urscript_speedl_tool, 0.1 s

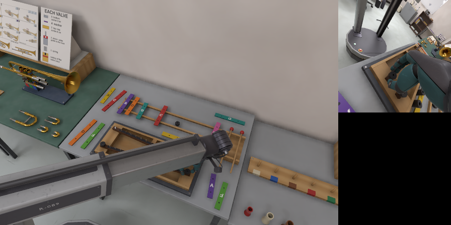R 84 934 462, 0 100 0, -100 0 -1, 26, tips 15 27 122, 23 68 123, 6 68 122, -9 32 78, -18 32 70. Base. Camera 1000, 0 76 65, 100 -1 0

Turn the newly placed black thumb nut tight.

speedl(in_tool([0.000, 0.000, 0.000, 0.00, 0.00, 0.00]), a=5)
rq_move(206)
set_thumb([0.000, 0.000, 0.000])
set_index([0.000, 0.000, 0.000])
set_middle([0.000, 0.000, 0.000])
set_ring([0.000, 0.000, 0.000])
set_little([0.000, 0.000, 0.000])
set_base([0.000, 0.000, 0.00])
